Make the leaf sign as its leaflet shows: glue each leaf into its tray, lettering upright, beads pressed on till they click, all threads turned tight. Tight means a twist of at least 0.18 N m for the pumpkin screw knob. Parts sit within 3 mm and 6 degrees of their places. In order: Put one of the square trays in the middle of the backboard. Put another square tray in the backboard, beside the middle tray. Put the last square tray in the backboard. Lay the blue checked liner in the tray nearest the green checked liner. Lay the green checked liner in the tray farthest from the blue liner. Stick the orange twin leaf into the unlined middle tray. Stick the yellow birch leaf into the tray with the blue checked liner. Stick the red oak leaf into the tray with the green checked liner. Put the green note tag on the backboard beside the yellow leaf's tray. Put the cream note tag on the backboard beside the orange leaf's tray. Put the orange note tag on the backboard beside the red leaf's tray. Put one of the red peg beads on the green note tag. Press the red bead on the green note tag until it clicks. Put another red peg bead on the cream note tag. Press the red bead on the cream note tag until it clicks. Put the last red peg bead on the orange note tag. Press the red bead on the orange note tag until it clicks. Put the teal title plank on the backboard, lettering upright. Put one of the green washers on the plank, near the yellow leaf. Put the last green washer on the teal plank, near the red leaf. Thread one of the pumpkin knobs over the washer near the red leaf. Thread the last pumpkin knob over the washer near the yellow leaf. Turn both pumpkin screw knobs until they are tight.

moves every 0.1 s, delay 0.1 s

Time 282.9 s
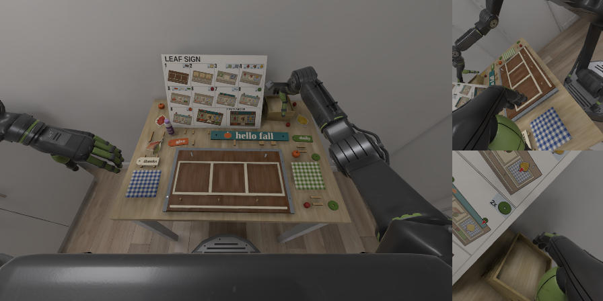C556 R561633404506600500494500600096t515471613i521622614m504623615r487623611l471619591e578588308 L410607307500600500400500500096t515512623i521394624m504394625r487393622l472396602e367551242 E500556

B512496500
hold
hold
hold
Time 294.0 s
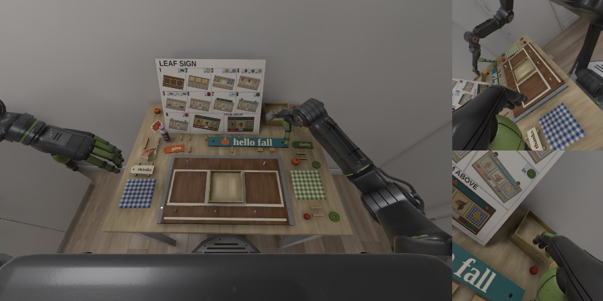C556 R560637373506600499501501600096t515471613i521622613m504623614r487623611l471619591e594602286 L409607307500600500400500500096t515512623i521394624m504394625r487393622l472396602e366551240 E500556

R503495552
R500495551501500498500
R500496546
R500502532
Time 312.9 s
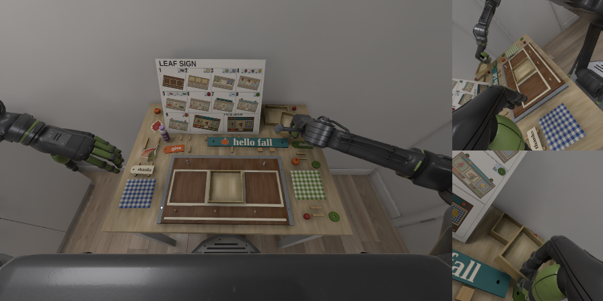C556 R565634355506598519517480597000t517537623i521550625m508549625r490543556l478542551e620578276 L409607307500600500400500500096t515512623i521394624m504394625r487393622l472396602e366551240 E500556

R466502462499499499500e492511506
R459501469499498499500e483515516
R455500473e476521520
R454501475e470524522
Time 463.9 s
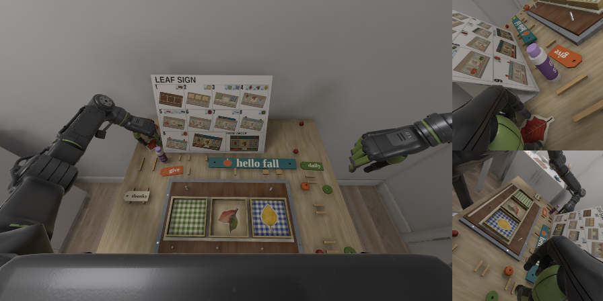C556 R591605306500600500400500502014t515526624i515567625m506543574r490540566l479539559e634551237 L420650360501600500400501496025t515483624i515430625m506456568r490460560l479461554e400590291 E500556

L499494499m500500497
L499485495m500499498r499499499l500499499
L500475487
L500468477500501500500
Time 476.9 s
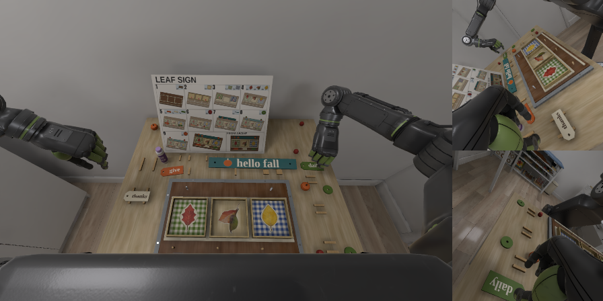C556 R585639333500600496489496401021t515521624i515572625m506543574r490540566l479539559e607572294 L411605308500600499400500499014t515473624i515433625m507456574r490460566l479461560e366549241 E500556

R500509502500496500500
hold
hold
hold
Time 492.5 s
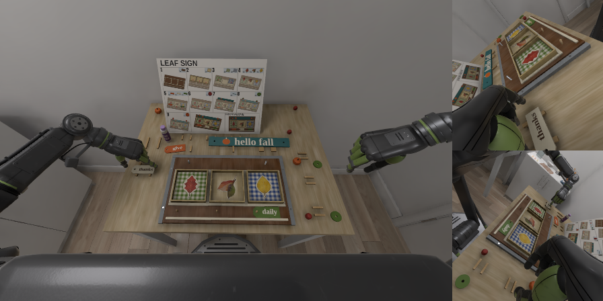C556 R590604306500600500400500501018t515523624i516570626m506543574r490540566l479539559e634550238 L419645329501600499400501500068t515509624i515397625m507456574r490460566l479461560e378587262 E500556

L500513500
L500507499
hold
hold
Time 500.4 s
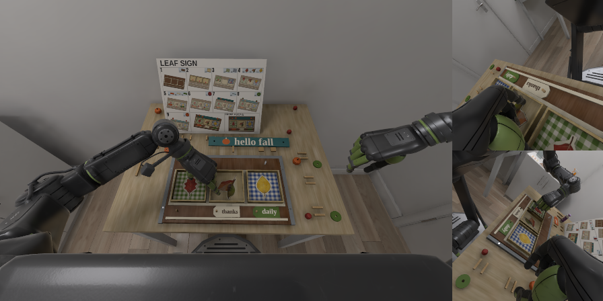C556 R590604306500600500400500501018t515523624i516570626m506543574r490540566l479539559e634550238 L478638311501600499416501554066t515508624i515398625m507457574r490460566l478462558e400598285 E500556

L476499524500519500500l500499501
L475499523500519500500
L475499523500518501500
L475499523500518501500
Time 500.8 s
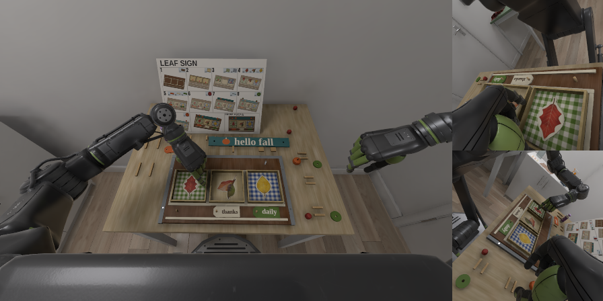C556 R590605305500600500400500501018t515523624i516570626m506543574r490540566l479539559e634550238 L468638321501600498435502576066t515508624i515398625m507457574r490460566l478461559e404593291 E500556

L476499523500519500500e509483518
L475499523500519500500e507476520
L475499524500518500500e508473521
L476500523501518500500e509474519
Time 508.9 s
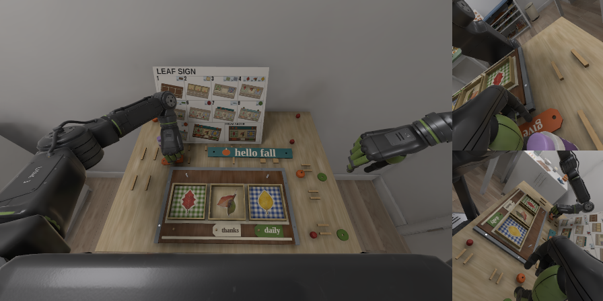C556 R590604305500600500400500501018t515523624i516570626m506543574r490540566l479539559e634550238 L447644340500600497483503599010t515472624i516438625m506456564r490458557l478459552e413580304 E500556

L504472483500501500500r499499499e482481498
L508480470500502500500e479484494
L512490459500503500500e479490491
L516497450499504500500e481496489
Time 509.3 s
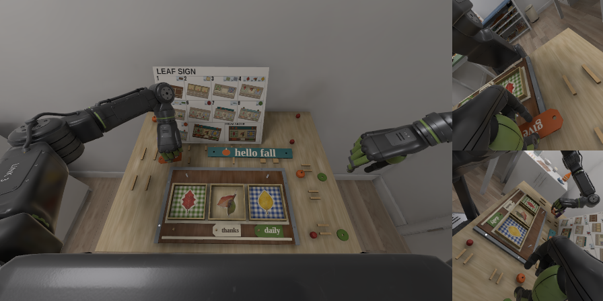C556 R590604305500600500400500501018t515523624i516570626m506543574r490540566l479539559e634550238 L450636332499600498486502599010t515472624i516438625m506455564r490458556l478458552e404573302 E500556

L517499446499504499500
L517499447499503499500
L517500447499503500500
L517500447500503500500
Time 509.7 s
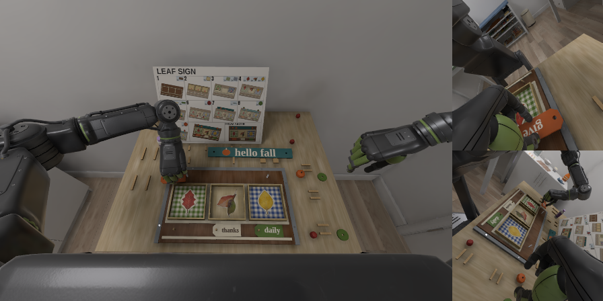C556 R590604305500600500400500501018t515523624i516570626m506543574r490540566l479539559e634550238 L458636309499600497491503600010t515472624i516438625m506455564r490458556l478458551e398575298 E500556

L517500447500504499500
L517500447499504499500e502508498
L517500448499503499500e506510500
L515502453499503499500e507517498
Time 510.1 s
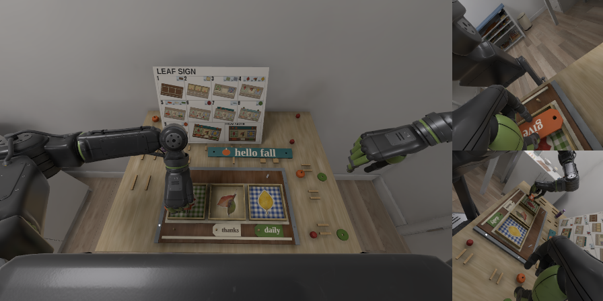C556 R590604306500600500400500501018t515523624i516570626m506543574r490540566l479539559e634550238 L466636286499600497497503600010t515472624i516438625m506455564r490458556l478458551e398579296 E500556

L510510468
L504515485500501500500
L501511494
hold
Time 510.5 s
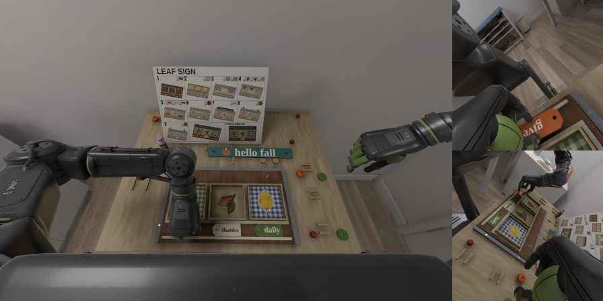C556 R590604306500600500400500501018t515523624i516570626m506543574r490540566l479539559e634550238 L469641274499600497500503600010t515472624i516438625m506455564r490458556l478458551e401585296 E500556

hold
R499499499
hold
L499500499502499501500
L499500499504498502500
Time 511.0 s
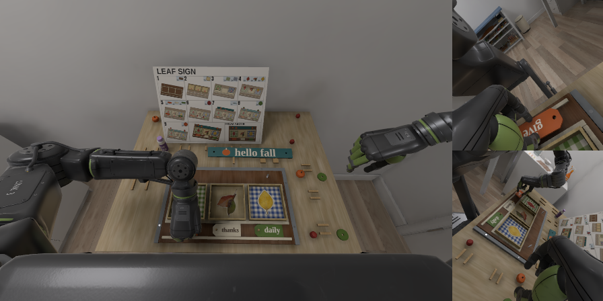C556 R590604306500600500400500501018t515523624i516570626m506543574r490540566l479539559e634550238 L470641274499600497500503600010t516472624i516438625m506455564r490458556l478458551e401585296 E500556

L499500499506498502500
L500501498506498502500
L500502498504498502500
L499502499502499501500
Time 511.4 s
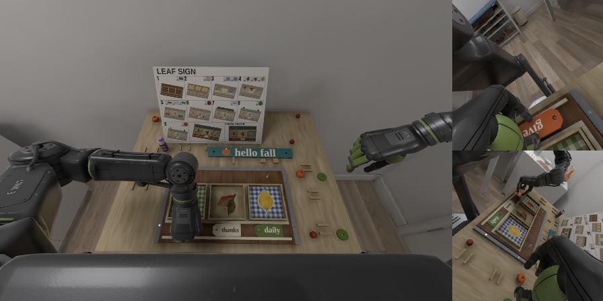C556 R590604306500600500400500501018t515523624i516570626m506543574r490540566l479539559e634550238 L470642274495600505496495600010t516472624i516438625m506455564r490458556l478458551e402585296 E500556

L499503499
L499503499
hold
L499500499
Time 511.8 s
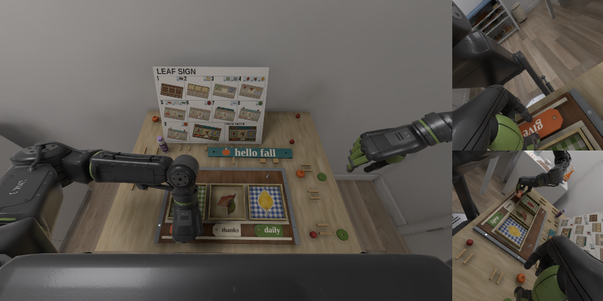C556 R590604306500600500400500501018t515523624i516570626m506543574r490540566l479539559e634550238 L470643274494600506496494600010t516472624i516438625m506455564r490458556l478458551e402585296 E500556

hold
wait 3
L499500499501500497500
L498501499501500494500
L497501499500501492500
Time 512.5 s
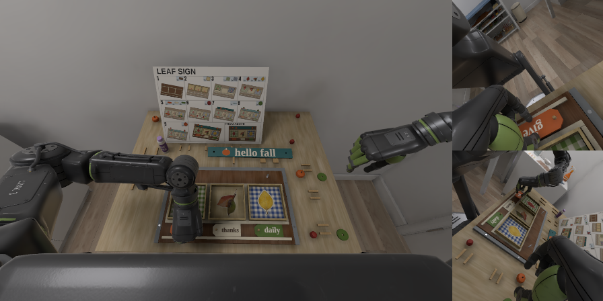C556 R590604306500600500400500501018t515523624i516570626m506543574r490540566l479539559e634550238 L469643274498600507496493600011t516472624i516438625m506455564r490458556l478458551e399585294 E500556

L498501499500501493500
L499500499500500496500
hold
hold
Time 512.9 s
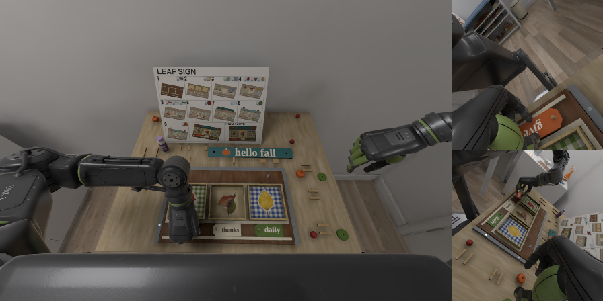C556 R590604306500600500400500501018t515523624i516570626m506543574r490540566l479539559e634550238 L469644274505600507496493600011t516472624i516438625m506455564r490458556l478458551e397585292 E500556

L499500498t500496499i500504499m500500501r500500501
L499500497t499499500i499499500m500501505r500500503l500500502
L499499496t499503500i499494500m500501504r501503505l500501504
L499498497t499504500i499493500m500501508r500502507l501502507
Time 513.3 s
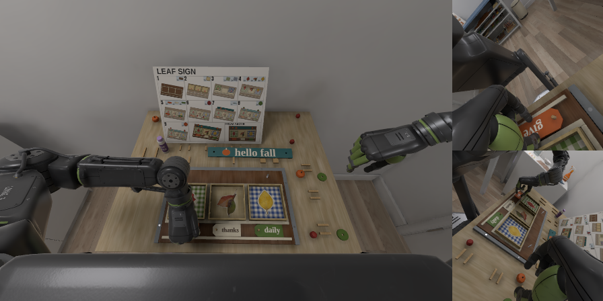C556 R590604306500600500400500501018t515523624i516570626m506543574r490540566l479539559e634550238 L469644274505600507496494600011t515472624i515437625m506456567r490458558l478458553e396585291 E500556

L499493498t500504500r500501504
L499487499m500500505r500500502l501501503
L499479499r500500502
L498473498l500500501
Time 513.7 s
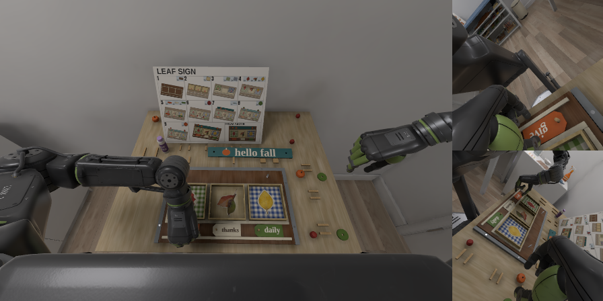C556 R590604306500600500400500501018t515523624i516570626m506543574r490540566l479539559e634550238 L469640273506600507496494600018t515476624i515430625m506457573r490460564l479461559e396583292 E500556

L498475499l500500501
L499481499
L499490499r500500501
hold
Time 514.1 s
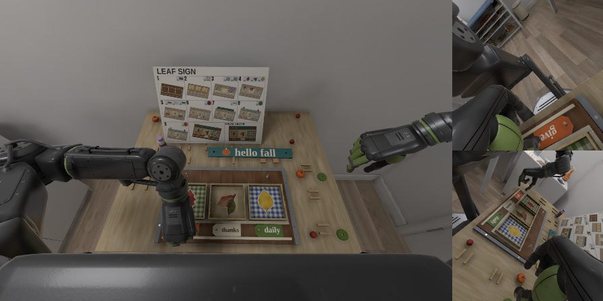C556 R590604306500600500400500501018t515523624i516570626m506543574r490540566l479539559e634550238 L469630273506600507496493600018t515477624i515430625m506457574r490460566l479461560e396579294 E500556

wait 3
Ri500502500
Rt500492502i501511502m499501510
Rt500479502i503522502m498514535 L499499499
Rt500471500i505526500m499537547
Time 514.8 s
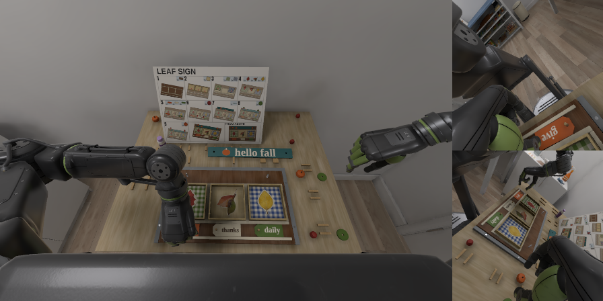C556 R590604306500600500400500501027t515518626i516578627m506543582r490540566l479539559e634550238 L469630273505600507496494600018t515477624i515430625m506457574r490460566l479461560e396579294 E500556

Rt500474497i506521497m500557536
Ri505514497m502543514
Rm502527501
Rm501511499
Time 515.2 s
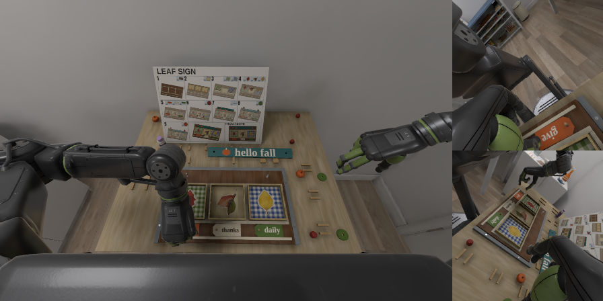C556 R590604306500600500400500501096t515489623i523602626m506598626r490540566l479539559e634550238 L469630273505600507496494600018t515477624i515430625m506457574r490460566l479461560e396579294 E500556

hold
hold
hold
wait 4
R493508498500504500500t500504501i500498500m500497500 L492496504500494500500
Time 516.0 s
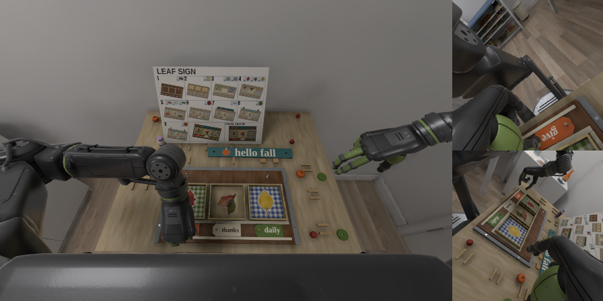C556 R590604306500600500400500501096t515488623i523604625m507606625r490540566l479539559e634550238 L469630273505600507496494600018t515477624i515430625m506457574r490460566l479461560e396579294 E500556

R486519496500509500500t500516501i500488500m500488500 L484492509499488500500
R480529494500513500500t500516501m500488500 L478490511499485499500
R475537493500517500500t500512500i501492499m500488500 L476490512499484499500
R473541492501519500500t500512500i501490500m500488500 L476490513499483500500
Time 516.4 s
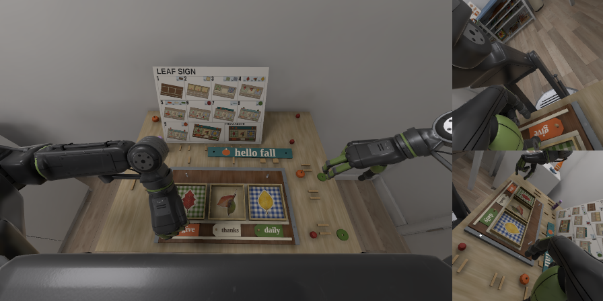C556 R582617304500600499402500520073t515504624i523592625m506593625r490540566l479539559e634550237 L461626278505600506475495597018t515477624i515430625m506457574r490460566l479461560e384574284 E500556

R474542493501519500500t500514500i500487500m500488500 L477490514499482501500
R474542493501518500500t500513500i500489500m500488500 L477489514499482501500
R475539493501517500500t500510500i500488500m500488500 L478489514499483500500
R481531495501512500500t500507500i500493500m500489500 L477490514499483500500
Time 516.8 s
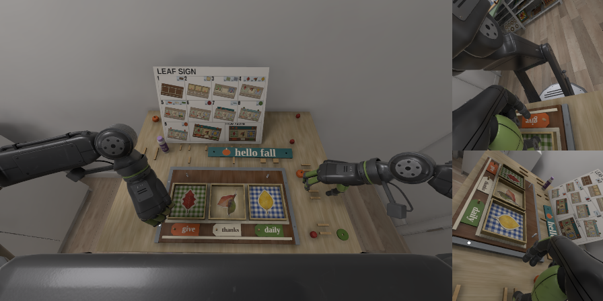C556 R572636301500600499411501546042t515520624i524577626m506577625r490540566l479539559e634553240 L451622284503600506450497586018t515477624i515430625m506457574r490460566l479461560e375567272 E500556

R489522497501506500500t500502500i500497500m500499500 L476490513499483500500
R496512498t500502500i500496500m500496500 L477489513499483500500
Ri500497500m500498500 L478489514499483500500
R500500500500500500500t501506499i499495499m500495499r500501498l500500499 L477490514499483501500
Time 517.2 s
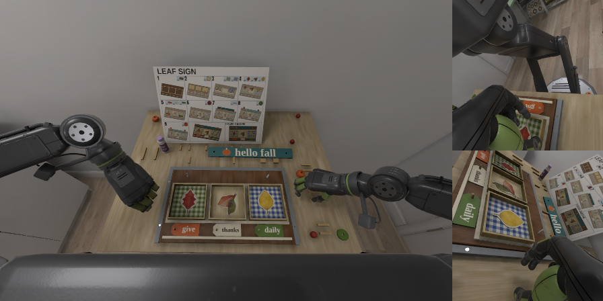C556 R569642300500600500414500551033t515523625i524570626m506571625r490540566l479539559e634556243 L441617291502600504429498570018t515477624i515430625m506457574r490460566l479461560e370561261 E500556

R500499500t500502500i500498500m500499500r500501500l501500500 L477490513499482501500
Rt500499500i500501500r500500501l500500501 L477489514499482500500
Ri500501500l500500501 L477489514499483500500
Ri500501500 L477489514499483500500
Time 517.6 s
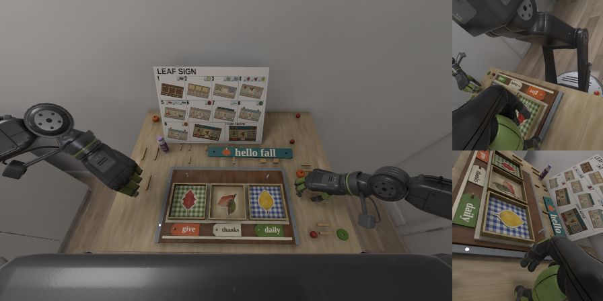C556 R569642301500600500414500551031t515524624i524570625m506570625r490540566l479539560e634556243 L430613297500600503412499548018t515477624i515430625m506457574r490460566l479461560e367556252 E500556

L477490514499483500500
L477490513499483501500
L478489513499483501500
L478489514499482500500
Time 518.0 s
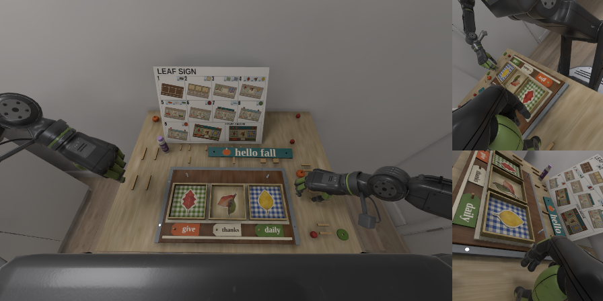C556 R569642301500600500414500551031t515524624i524570625m506570625r490540566l478539560e634556243 L420608303500600501403499524018t515477624i515430625m506457574r490460566l479461560e366554246 E500556

L477490514499483500500
L481491512500486500500
L486492509500489501500
L492496504500494501500
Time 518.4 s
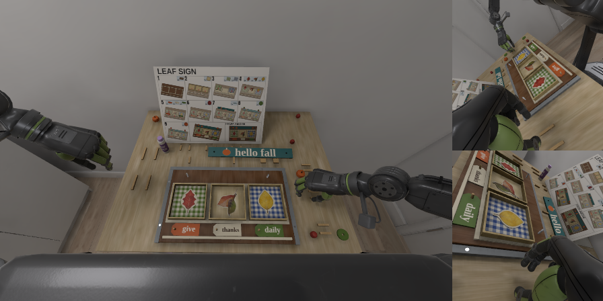C556 R569642301500600500414500551031t515524624i524570625m506570625r490540566l478539560e634556243 L412604308499600500400499501018t515477624i515430625m506457574r490460566l479461560e366552242 E500556

L497498501500498500500
hold
hold
L501500499
hold
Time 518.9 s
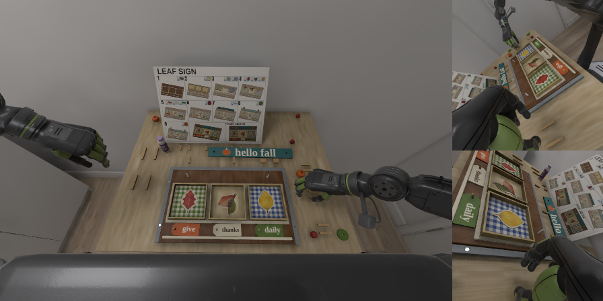C556 R569642301500600500414500551031t515524624i524570625m506570625r490540566l478539560e634556243 L411604309500600500400500500018t515477624i515430625m506457574r490460566l479461560e366552242 E500556

R501500500
R501500501
hold
hold
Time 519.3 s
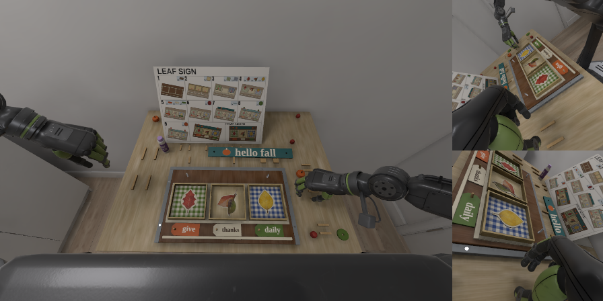C556 R569642301500600500414500551031t515524624i524570625m506570625r490540566l478539560e634556243 L411604309499600500400499500018t515477624i515430625m506457574r490460566l479461560e366552242 E500556

hold
B496500500
B485500500
B470500500
B458501500
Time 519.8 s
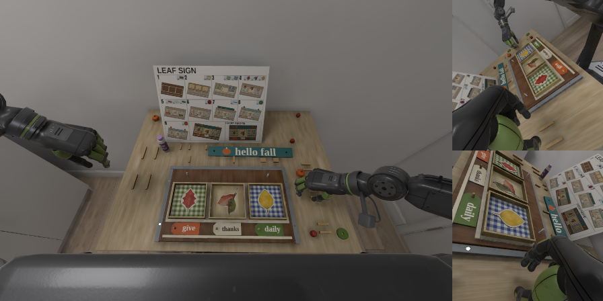C556 R569643299500600499414501551031t515524624i524570625m506570625r490540566l478539560e634555240 L411605307499600499400499500018t515477624i515430625m506457574r490460566l479461560e366551238 E500556

B451501500
B452500500
B461500500
B474501499
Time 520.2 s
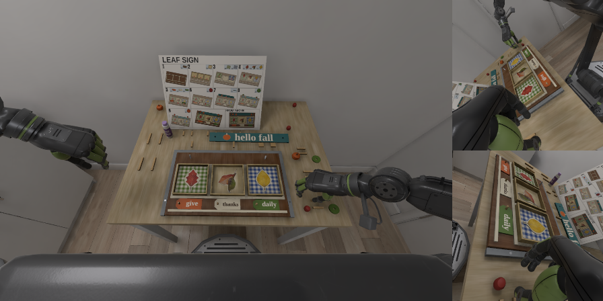C555 R569642301500600501414500551031t515524624i524570625m506570625r490540566l478539560e634556243 L411604309499600501400499500018t515477624i515430625m506457574r490460566l479461560e366552242 E500556

B490500499
hold
hold
hold
